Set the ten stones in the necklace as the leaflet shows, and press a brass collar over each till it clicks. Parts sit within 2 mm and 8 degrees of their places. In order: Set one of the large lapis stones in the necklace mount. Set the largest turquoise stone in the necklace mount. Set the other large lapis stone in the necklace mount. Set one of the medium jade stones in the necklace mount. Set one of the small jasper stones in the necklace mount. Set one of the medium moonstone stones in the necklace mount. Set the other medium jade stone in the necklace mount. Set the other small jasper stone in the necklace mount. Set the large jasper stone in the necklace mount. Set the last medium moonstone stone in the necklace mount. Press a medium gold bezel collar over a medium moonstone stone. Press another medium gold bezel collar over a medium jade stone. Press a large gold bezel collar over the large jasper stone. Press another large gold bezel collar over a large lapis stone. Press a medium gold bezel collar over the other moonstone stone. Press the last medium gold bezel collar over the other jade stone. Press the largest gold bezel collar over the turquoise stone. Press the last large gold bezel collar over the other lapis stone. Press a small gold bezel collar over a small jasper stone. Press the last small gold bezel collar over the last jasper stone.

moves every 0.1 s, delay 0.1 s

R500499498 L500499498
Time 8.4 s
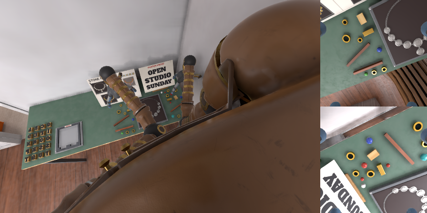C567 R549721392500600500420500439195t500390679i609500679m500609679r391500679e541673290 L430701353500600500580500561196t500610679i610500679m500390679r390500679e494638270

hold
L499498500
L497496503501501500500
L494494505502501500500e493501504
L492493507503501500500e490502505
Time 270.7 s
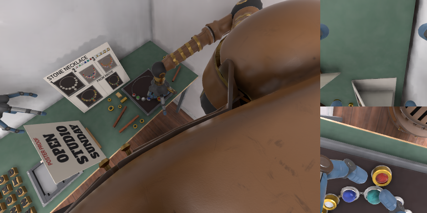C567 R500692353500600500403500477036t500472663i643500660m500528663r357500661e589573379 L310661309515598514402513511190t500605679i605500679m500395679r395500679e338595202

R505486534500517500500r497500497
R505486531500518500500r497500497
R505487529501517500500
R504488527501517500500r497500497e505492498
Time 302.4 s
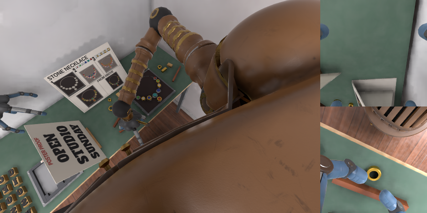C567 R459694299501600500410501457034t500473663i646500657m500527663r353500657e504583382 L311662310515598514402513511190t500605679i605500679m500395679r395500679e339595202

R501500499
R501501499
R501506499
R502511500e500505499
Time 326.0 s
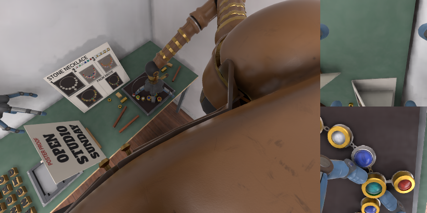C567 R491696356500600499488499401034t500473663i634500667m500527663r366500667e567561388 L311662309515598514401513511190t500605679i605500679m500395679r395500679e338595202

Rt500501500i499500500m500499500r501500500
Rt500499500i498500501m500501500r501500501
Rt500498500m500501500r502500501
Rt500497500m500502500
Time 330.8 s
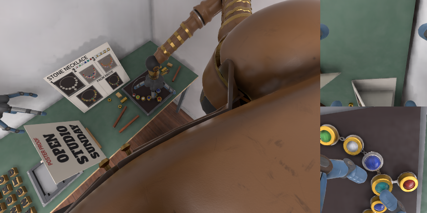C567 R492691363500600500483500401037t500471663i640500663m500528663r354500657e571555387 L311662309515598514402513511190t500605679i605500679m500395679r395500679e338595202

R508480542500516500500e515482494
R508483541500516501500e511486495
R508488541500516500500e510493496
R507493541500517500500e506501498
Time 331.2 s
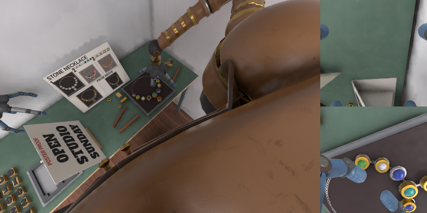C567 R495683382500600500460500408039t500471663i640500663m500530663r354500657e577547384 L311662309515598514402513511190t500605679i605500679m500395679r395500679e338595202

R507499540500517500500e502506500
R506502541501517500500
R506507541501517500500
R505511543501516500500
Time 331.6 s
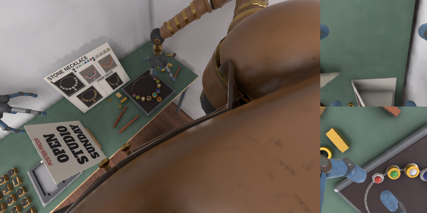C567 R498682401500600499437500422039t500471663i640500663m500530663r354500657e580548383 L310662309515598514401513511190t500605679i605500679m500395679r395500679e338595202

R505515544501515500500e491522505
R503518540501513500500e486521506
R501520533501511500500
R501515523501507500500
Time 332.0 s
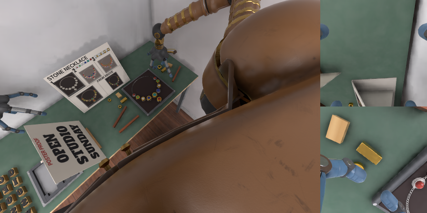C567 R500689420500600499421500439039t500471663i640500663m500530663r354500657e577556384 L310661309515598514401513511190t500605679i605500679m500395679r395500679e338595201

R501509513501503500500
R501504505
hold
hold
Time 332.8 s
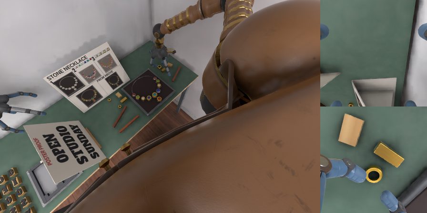C567 R500694427500600499417500445039t500471663i640500663m500530663r354500657e574563385 L311661309515598514401513511190t500605679i605500679m500395679r395500679e338595201

R501515499e494512501
R500513498e493509501
R500510499e494510501
R500508499e494507501
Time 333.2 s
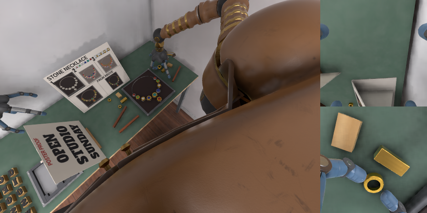C567 R501702427500600499417500445039t500471663i640500663m500530663r354500657e573568385 L311662309515598514401513511190t500605679i605500679m500395679r395500679e338595201

R500505499e497506500
Re498506500
hold
Rt500505500i506500495m499496500
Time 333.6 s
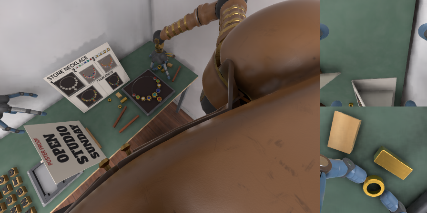C567 R500703427500600500417500445038t500471662i640500663m501529662r354500657e572569386 L311661309515598514401513511190t500605679i605500679m500395679r395500679e338595202

hold
Rm499496501
Rm500500501
Ri500499500m500498499r502500501
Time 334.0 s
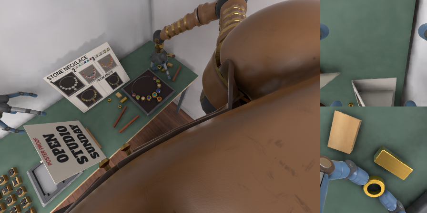C567 R500703427500600500417500445031t500475662i645500659m500526662r354500657e572569386 L311661309515598514401513511190t500605679i605500679m500395679r395500679e338595202

Rt500502499i496500504m500496498r507500506
Ri492500507r508500506
Rt500502499i491500507r508500506
Ri492500506r508500506
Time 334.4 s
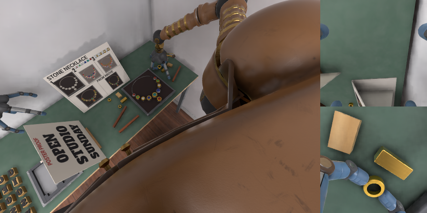C567 R500703427500600500417500445030t500476662i642500661m500525662r359500662e572569386 L311661309515598514401513511190t500605679i605500679m500395679r395500679e338595201

Ri494500505r508500506
Ri492500506
R501497499t500505497m500493496r508500506
R501489499t500508495i494500505m500488493
R501478497500502500500i494500504r508500505e502486500
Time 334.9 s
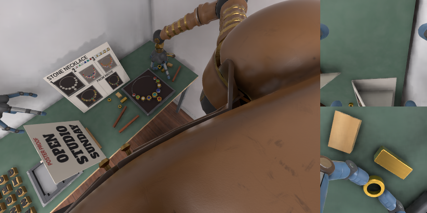C567 R500703427500600500417500445029t500476662i636500666m500525662r364500665e573568386 L311661309515598514401513511190t500605679i605500679m500395679r395500679e338595201

R500466495500504500500t500508495m500488492r508500505e503475500
R500462486500507500500m500488493r508500505e506471498
R500468471500511500500r508500505e510474496
R500476461500515500500i504500498r507500504e508477496
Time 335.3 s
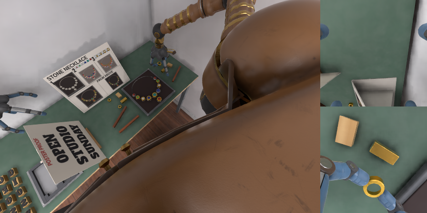C567 R500690424500600500413500450027t500477662i626500673m500524661r374500672e576558385 L311661309515598514401513511190t500605679i605500679m500395679r395500679e338595201

R500485457499517500500e505482497
R500492456499517500500e502488498
R499495458499517500500
R499498459499518500500i499500501m501488493r502500500
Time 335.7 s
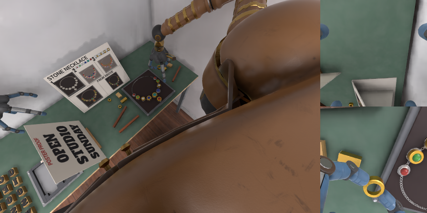C567 R500683409500600501405500470027t500477662i628500672m500524661r380500676e580548383 L310662309515598514401513511190t500605679i605500679m500395679r395500679e338595202

R499502459499518500500
R500506457499517500500r502500501
R500509456500517500500i501500499r502500501e499512502
R499510455500516500500e497514503
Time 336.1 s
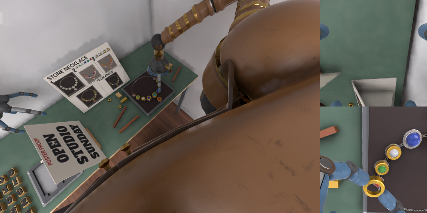C567 R499684388500600500400500501027t500477662i628500672m500524661r383500676e581549382 L311661309515598514402513511190t500605679i605500679m500395679r395500679e338595202

R498511456499514500500i500500499e497520503
R499510463499511500500i497500502e499521502
R500506475499506500500i494500503e497513502
R500503486499503500500
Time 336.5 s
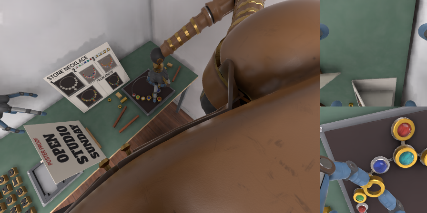C567 R498688370500600500403500523027t500477662i627500672m500524661r385500677e581556383 L310661309515598514401513511190t500605679i605500679m500395679r395500679e338595202

hold
Ri496500502
hold
R501499499i496500502
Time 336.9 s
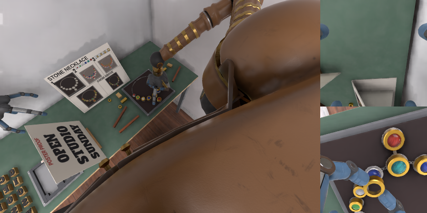C567 R498690366500600500403500525027t500477662i622500675m500524661r385500677e581559383 L310662309515598514401513511190t500605679i605500679m500395679r395500679e338595202

R501500499t500506497i497500501m500491495
R501502499501500500500t500504498m500493497
R501504499t500503499i498500501m500495498
R501505499t500502498i499500500m500496498r499500500
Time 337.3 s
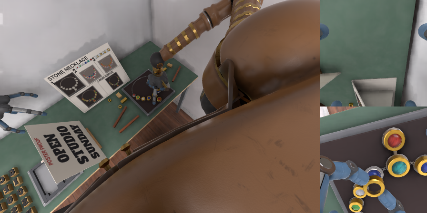C567 R498691366500600500403500525028t500477662i617500677m500524662r385500677e581559383 L310662309515598514401513511190t500605679i605500679m500395679r395500679e338595202

R501505500t500502499i502500499m500497498r497500498
R501504500i506500497r494500497
R501504500t500502499i509500496m500498499r491500496
R501504499i509500495r491500495
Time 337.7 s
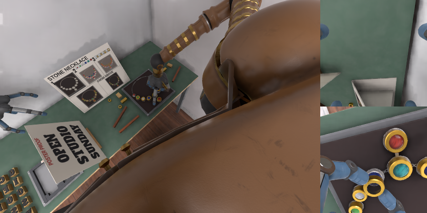C567 R498693366500600500403500525029t500476663i619500676m500525662r382500676e581561383 L310662309515598514401513511190t500605679i605500679m500395679r395500679e338595202

R500504499i508500495r492500495
R500504500t500501499i507500496m500498499r493500496
R501504500i506500496r494500496
R501504499i504500497r496500497
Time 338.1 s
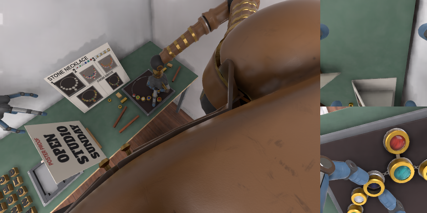C567 R498695366500600500403500525030t500476663i631500669m500525663r369500669e580563383 L310662309515598514401513511190t500605679i605500679m500395679r395500679e338595202

R501503499i503500498r497500498
R501503499i503500498r497500498
R501503499
R501502499i502500499r498500499
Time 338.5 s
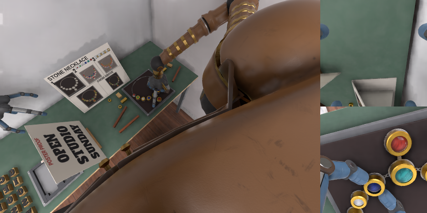C567 R498697366500600500403500525030t500476663i634500667m500525663r366500667e580565383 L310662309515598514401513511190t500605679i605500679m500395679r395500679e338595202

R501501499t500501500i501500500m500499500r499500500
Rt500500501i499500501m500500501r501500501
Rt500499500m500501500r502500501
Rt500498500m500502500
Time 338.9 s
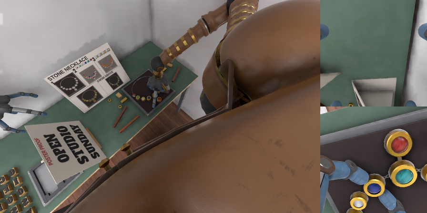C567 R498698366500600500403500525030t500476663i636500666m500525663r364500666e580565383 L310662309515598514401513511190t500605679i605500679m500395679r395500679e338595202

Rt500497499m500503499
hold
Ri498500501
hold
Ri499500500
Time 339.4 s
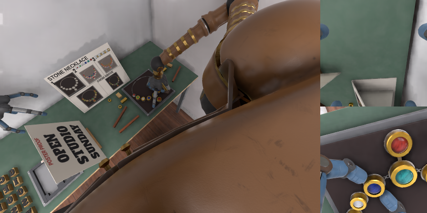C567 R498698366500600500403500525037t500472662i635500666m500529662r366500667e580565383 L310662309515598514401513511190t500605679i605500679m500395679r395500679e338595202

Ri498500501
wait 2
R500495500i498500502
R500490500501500501500
R500490499i503500498r497500498
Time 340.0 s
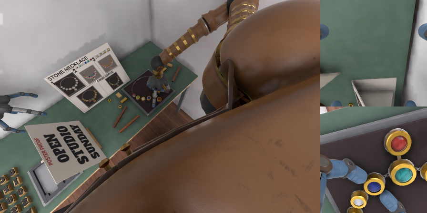C567 R498696366500600500403500525037t500472662i634500667m500529662r366500667e580565383 L310662309515598514401513511190t500605679i605500679m500395679r395500679e338595202

R500492498t500499501i507500494r493500495
Ri509500493r491500493
Ri508500494r493500494
Rt500503500i506500495m500498500r494500495
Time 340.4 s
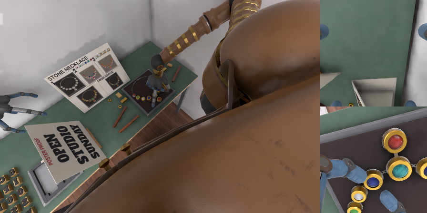C567 R498694366499600501403499525037t500472663i642500661m500529662r358500661e581563383 L310662309515598514401513511190t500605679i605500679m500395679r395500679e338595202

Rt500508500m500492500
R501499500t500512500m500489500
Rt500511500m500488500
Rt500502498m500496498r501500501
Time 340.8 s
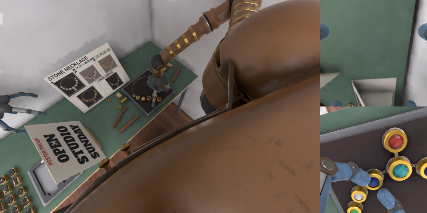C567 R498694366500600501403499525019t500481663i642500661m500520663r354500657e581563383 L310662309515598514401513511190t500605679i605500679m500395679r395500679e338595202

Rt500508494i501500499m500487491r504500503
Rt500502500i505500496m500497500r501500500
Rt500505498i503500497m500492496r502500501
Rt500509494i500499500m500486490r506500505
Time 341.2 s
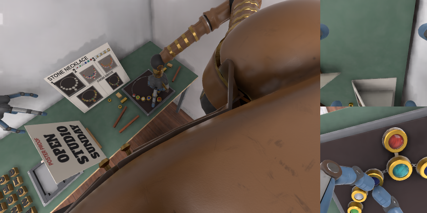C567 R498694366500600501403499525003t500488660i641500662m500511658r357500660e581563383 L310662309515598514401513511190t500605679i605500679m500395679r395500679e338595202

Rt500500501i504500496m500500501r498500499
R501500499t500503499i502500498m500496499r502500502
R501504499t500496504i505500496m500507506r496500496e493502502
R501507499m500506505
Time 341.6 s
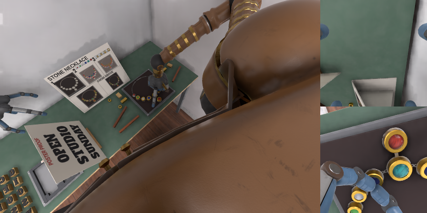C567 R498694366500600501403499525000t500490660i640500663m500507658r358500661e581563383 L310662309515598514401513511190t500605679i605500679m500395679r395500679e338595202

R500508500
R500510500t500496504i505500496m500505504
R501513500t500496505m500506505
R501514500t500495506m500507506
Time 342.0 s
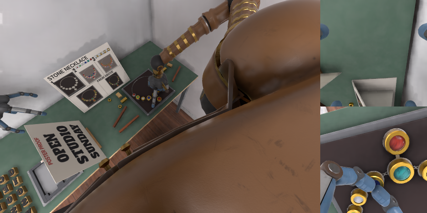C567 R497695367500600501403499525001t500489658i645500659m500510658r355500657e580563384 L310662310515598514401513511190t500605679i605500679m500395679r395500679e338595202

R501514500t500498504i499500500m500501503r501500501
R500512500t500500502i497500503m500497501r502500502
R501506500t500499503i498500502m500499502r501500502
R501500499t500495505i501500500m500506505r499500500
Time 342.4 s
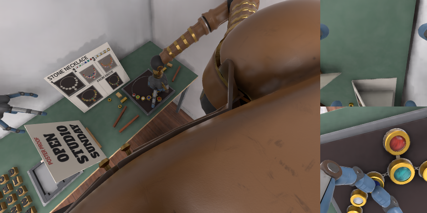C567 R497696367500600501403499525001t500489657i644500659m500510657r355500658e580564384 L310662310515598514402513511190t500605679i605500679m500395679r395500679e338595203

R501495499t500492506i501500498m500510506
R501491499t500491505i502500498m500511505r499500499
R501493499t500493503
Rt500498501m500503501
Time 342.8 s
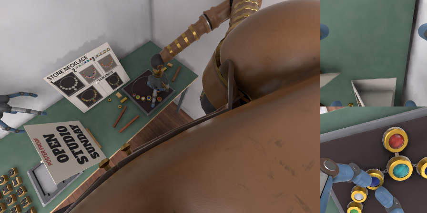C567 R498693366500600501403499525018t500481663i645500658m500519663r355500659e581562383 L311662309515598514401513511190t500605679i605500679m500395679r395500679e338595201

Rr498500498
Rm500499500
R500499498t500498500m500503500
R495498494t500492500m500508500
R488497489499500500500t500488500m500512500
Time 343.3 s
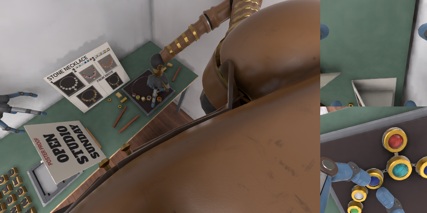C567 R497693366500600501403499525021t500479663i646500657m500520663r356500659e581562383 L310662309515598514401513511190t500605679i605500679m500395679r395500679e338595202

R479494481m500510500e476505508
R471489474499500500500t500495499e470504510
R467484471498500501500e468503509
R465482470497500501500
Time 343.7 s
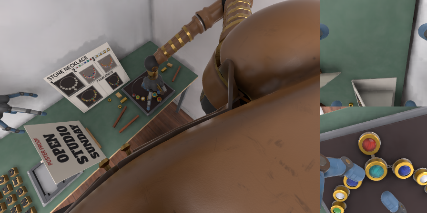C567 R490691360499600499403500525044t500468663i646500658m500531663r356500659e572563386 L310662309515598514401513511190t500605679i605500679m500395679r395500679e338595202

R465481469497500500500
R465483468497500501500
R464486468497499501500e459507505
R463489468496499501500e456508503
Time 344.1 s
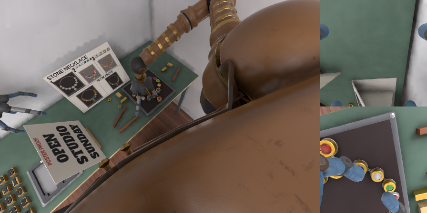C567 R472681345498600495403500526046t500467662i646500658m500533663r356500659e558565389 L311661309515598514401513511190t500605679i605500679m500395679r395500679e338595202

R462492467496500501500e457513501
R462495467496500501500e457516499
R463496467497500502500e457514497
R463497467497500502500e457513495
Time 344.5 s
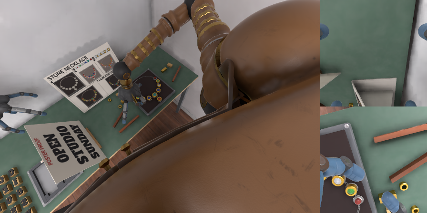C567 R457678332498600490403501525046t500467662i646500658m500533663r356500659e538570390 L311662309515598514401513511190t500605679i605500679m500395679r395500679e338595202

R463499467497500501500e456517492
R463503468497500501500e457518490
R463507468497500502500e459518488
R464511469497500502500e461519486
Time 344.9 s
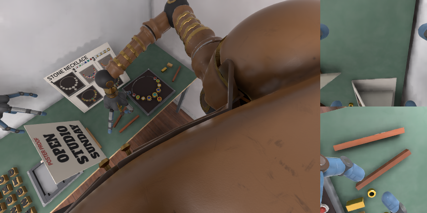C567 R439678317497599486403501525046t500467662i646500657m500533663r356500659e517577387 L311662309515598514401513511190t500605679i605500679m500395679r395500679e338595202

R468513472497500502500e464520484
R473514475e470519485
R481511483e478513488
R489506490
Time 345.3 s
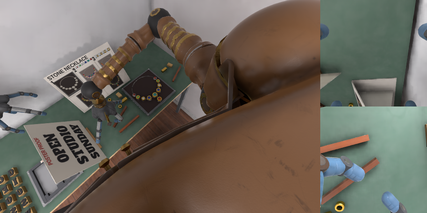C567 R422684303496598482403501525046t500467662i646500658m500533663r356500659e501585381 L311662309515598514402513511190t500605679i605500679m500395679r395500679e339595202

R497502496
R501501499499500501500
hold
hold
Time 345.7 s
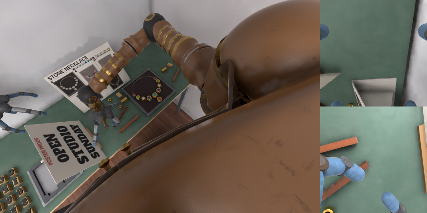C567 R419686300496598481403500525046t500467662i646500658m500533663r356500659e498587379 L311662310515598514401513511190t500605679i605500679m500395679r395500679e339595202

R501499500
hold
hold
R502498500
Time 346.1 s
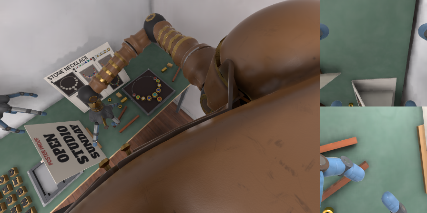C567 R419686300495598481403500525046t500467662i646500658m500533663r356500659e498587379 L311662309515598514402513511190t500605679i605500679m500395679r395500679e339595202

hold
hold
R501500500
hold
R501503500
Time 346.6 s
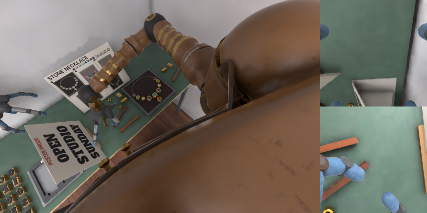C567 R419686300495598481403500525046t500467662i646500658m500533663r356500659e498587379 L311662309515598514402513511190t500605679i605500679m500395679r395500679e339595202

R502508500
R502513500
R501516500
R501515500
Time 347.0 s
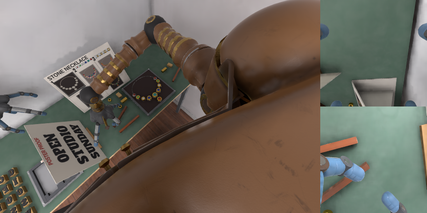C567 R419689300495598481403500525046t500467662i646500658m500533663r356500659e498589378 L311662309515598514402513511190t500605679i605500679m500395679r395500679e339595202

R501512500e497505497
R502509500
R502506500
R501504499r498500498
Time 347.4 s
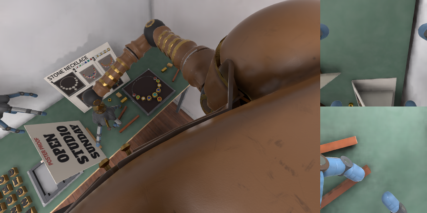C567 R419695300495598481403500525046t500467662i646500658m500533663r356500659e498592377 L311662309515598514402513511190t500605679i605500679m500395679r395500679e339595202

Rr498500498
R500500498500499500500r496500496
R499500495r498500498
R500500492500497501500
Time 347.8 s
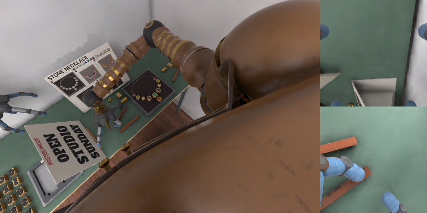C567 R418696300496598482403500525046t500467662i646500658m500533663r354500658e496592377 L311662310515598514401513511190t500605679i605500679m500395679r395500679e339595202

R502499490500493501500r498500498
R504499489499491500500
R504499490499491500500r499500498
R503500491500493500500
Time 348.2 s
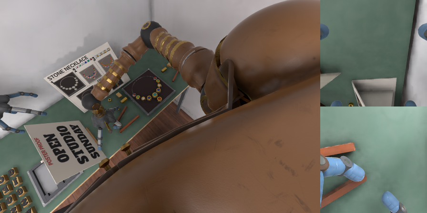C567 R418696297497598482402500518046t500467662i646500658m500533663r354500657e493593375 L311662310515598514402513511190t500605679i605500679m500395679r395500679e339595202

R500500492500495500500
R499500494r497501496
hold
R501498499
